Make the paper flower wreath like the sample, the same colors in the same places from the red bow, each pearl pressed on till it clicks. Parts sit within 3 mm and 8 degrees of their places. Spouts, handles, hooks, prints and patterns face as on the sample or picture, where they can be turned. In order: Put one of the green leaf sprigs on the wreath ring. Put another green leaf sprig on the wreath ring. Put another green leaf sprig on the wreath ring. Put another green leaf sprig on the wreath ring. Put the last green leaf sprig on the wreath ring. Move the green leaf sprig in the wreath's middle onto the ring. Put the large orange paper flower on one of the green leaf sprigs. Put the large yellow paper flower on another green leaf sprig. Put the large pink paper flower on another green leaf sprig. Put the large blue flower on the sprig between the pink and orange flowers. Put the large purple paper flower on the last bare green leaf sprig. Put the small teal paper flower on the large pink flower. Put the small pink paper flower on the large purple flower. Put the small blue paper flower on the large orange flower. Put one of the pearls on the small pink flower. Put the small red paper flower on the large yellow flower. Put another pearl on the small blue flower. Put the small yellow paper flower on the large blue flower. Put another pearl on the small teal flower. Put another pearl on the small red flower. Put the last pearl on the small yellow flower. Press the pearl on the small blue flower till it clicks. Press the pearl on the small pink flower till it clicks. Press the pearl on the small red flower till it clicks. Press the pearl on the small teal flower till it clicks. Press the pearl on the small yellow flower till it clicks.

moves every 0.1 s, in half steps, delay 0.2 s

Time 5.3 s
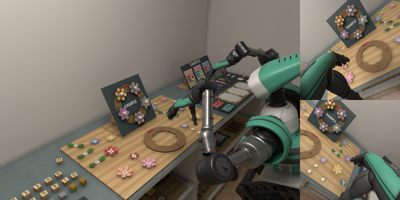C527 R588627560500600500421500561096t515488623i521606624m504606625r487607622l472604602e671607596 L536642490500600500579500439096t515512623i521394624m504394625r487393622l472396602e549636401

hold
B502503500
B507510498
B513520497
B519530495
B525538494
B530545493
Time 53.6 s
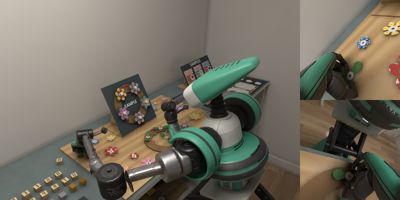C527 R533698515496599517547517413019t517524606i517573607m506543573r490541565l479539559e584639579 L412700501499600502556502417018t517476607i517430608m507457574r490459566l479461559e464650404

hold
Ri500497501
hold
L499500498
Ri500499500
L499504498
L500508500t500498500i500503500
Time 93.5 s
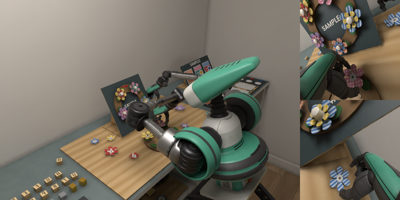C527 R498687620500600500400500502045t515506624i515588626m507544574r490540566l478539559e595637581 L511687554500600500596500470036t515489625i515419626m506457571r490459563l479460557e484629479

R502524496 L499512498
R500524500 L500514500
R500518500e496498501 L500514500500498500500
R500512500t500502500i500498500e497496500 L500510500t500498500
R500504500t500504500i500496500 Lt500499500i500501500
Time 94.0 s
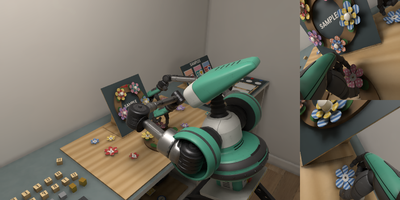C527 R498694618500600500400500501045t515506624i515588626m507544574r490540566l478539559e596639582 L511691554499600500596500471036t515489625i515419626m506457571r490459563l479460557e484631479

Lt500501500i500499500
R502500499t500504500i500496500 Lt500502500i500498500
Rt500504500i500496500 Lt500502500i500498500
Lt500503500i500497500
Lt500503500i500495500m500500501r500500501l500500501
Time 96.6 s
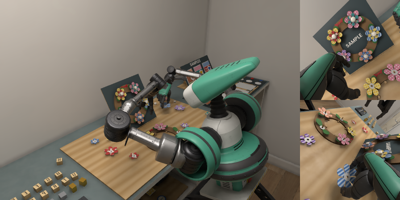C527 R521681596500600501456500410036t515512625i515581626m507544571r491540563l479539557e602638582 L486654530499600500569501428043t515493625i515413626m506457574r490460566l478460559e463623434

R518500418499440498500 L425498427498526501500
R517500419499440498500e486496499 L426500428499526498500
R517502419500440497500e480494498 L430500430499524498500e515524411
R518502418500440497500e477496498 L441500440500520500500e519516428
R517500419499440498500e476498496 L454498453500516500500
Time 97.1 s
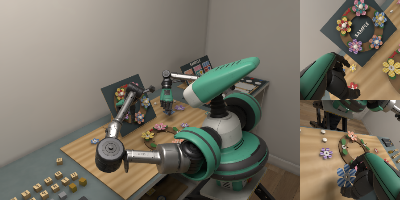C527 R525681576499600500505500400036t515512625i515581626m507544571r491540563l479539557e600638582 L468654513500600500552500414043t515493625i515413626m506457574r490460566l478460559e463631412

R518500421499440498500e473498496 L468498467500512500500
R518502421500440500500e469496494 L479498481498508501500
R516502422500442500500 L491500492
R516500425499444498500 L499500498500500500500
R517500435499452498500e464492491
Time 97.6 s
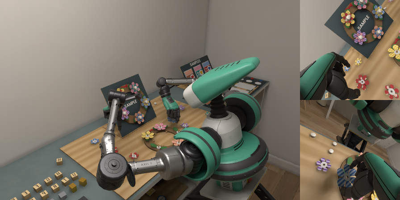C527 R530681555500600501559501419036t515512625i515581626m507544571r491540563l479539557e594637581 L456654501500600500539500408043t515493625i515413626m506457574r490460566l478460559e466634399

R511500447499460498500e471476490
R508500465499472498500e481478492
R506498479500484500500
R502498490
R500498497
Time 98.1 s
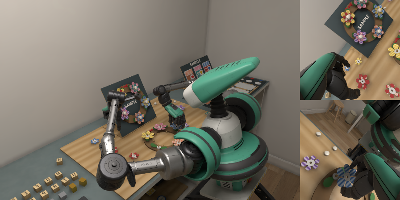C527 R533681539500600501587500450036t515512625i515581626m507544571r491540563l479539557e585634579 L456654501500600500539500408043t515493625i515413626m506457574r490460566l478460559e466634398

hold
hold
R504506512
R511512522499498498500e517496505
R513516525e515490503
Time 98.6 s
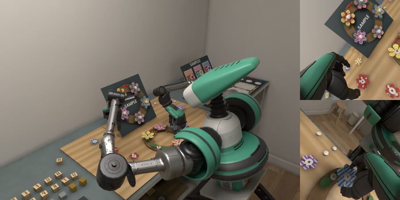C527 R533681538500600501588500452036t515512625i515581626m507544571r491540563l479539557e585633579 L456654501500600500539500408043t515493625i515413626m506457574r490460566l478460559e466634398

R509516521e515490503
R506514513
R502512506501500502500
R501510502
R500508500
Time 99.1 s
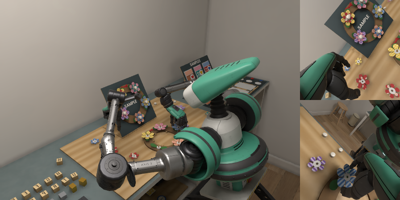C527 R536686543501600500588499453036t515512625i515581626m507544571r491540563l479539557e588632579 L456654501500600500539500408043t515493625i515413626m506457574r490460566l478460559e466634398

R502510499
R502512499
R500512500
R500514500
R500512500
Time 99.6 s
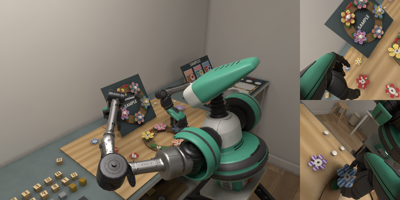C527 R536689543500600500588500453036t515512625i515581626m507544571r491540563l479539557e589634580 L456654501500600500539500408043t515493625i515413626m506457574r490460566l478460559e466634398

R500508500t501502500
R500504500t500501500i500499500
R502502499t500499500i500501500
Rt500498500i500502500
Rt500498500i500502500
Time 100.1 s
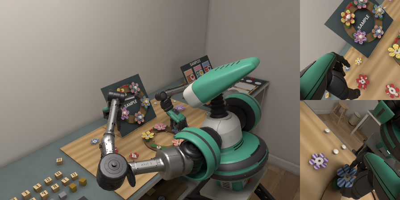C527 R536691543500600500588500453036t515512625i515581626m507544571r491540563l479539557e588635580 L456654501500600500539500408043t515493625i515413626m506457574r490460566l478460559e466634398

Rt500497500i500503500
Rt500496500i500504500m500500501r500500501l500500501
Rt500497500m500500502r500500502
Rm500500503l500500502
Rr500500502
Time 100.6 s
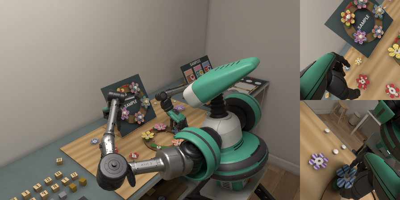C527 R536691543500600500588500453043t515507625i514586626m507544572r491540564l479539558e588635580 L456654501500600500539500408043t515493625i515413626m506457574r490460566l478460559e466634398

R500498500
R500490500l500500501
R500478500500502500500t500499500i501502500
R501464504500510500500
R502456512500518500500i500501500e520480502
R504462530500530500500e532484505
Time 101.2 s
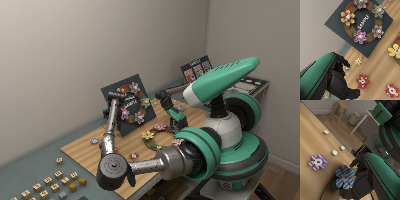C527 R536688543500600500588500452044t515506625i515587626m507544574r491540566l479539559e589634580 L456654501500600500539500408043t515493625i515413626m506457574r490460566l478460559e466634398

R506472549500542500500e545492507
R507482566500552500500e553500508
R508490579500556500500e555504507
R509496583500558500500e553508505
R510498582500560500500e549510504
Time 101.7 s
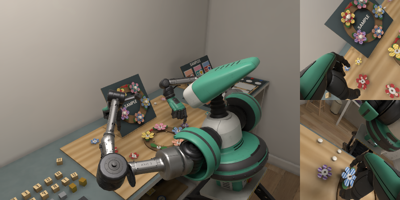C527 R537680558500600500560500420045t515506625i515588626m507544574r491540566l479539560e601632581 L456654501500600500539500408043t515493625i515413626m506457574r490460566l478460559e466634398

R510498582500560500500e542506502
R509498583500560500500
R510500582502560499500
R509500581503558500500
R507500582501558502500
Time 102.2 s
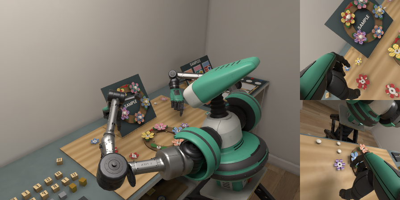C527 R540680581501600499507499400045t515506625i515588626m507544574r491540566l479539560e613634582 L456654501500600500539500408043t515493625i515413626m506457574r490460566l478460559e466634398

R509500583501558502500
R510502582502560499500e525500495
R509504581502560499500e520500496
R508508579501558502500e514500499
R508512576501556502500
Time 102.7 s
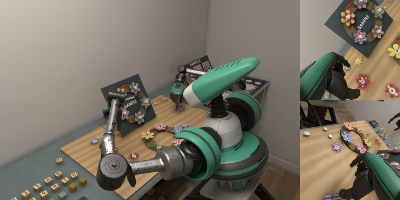C527 R542680603501600499452500412045t515506625i515588626m507544574r491540566l479539560e619636581 L456654501500600500539500408043t515493625i515413626m506457574r490460566l478460559e466634398

R508516563503548500500
R507524546503538500500
R501522527501526502500
R500516513500516500500
R500508503500508500500
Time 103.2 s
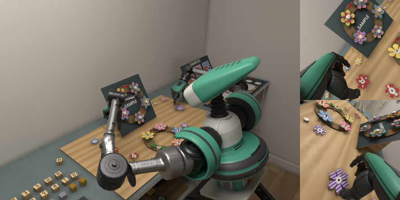C527 R544685618500600499421500439045t515506625i515588626m507544574r491540566l479539560e622637581 L456654501500600500539500408043t515493625i515413626m506457574r490460566l478460559e466634398

hold
hold
hold
R503508495
R508516491
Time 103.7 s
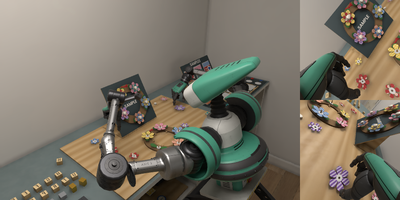C527 R544686619500600499419500442045t515506625i515588626m507544574r491540566l479539560e623638581 L456654501500600500539500408043t515493625i515413626m506457574r490460566l478460559e466634398

R508520491
R505520493
R502524496
R502524499
R502520499
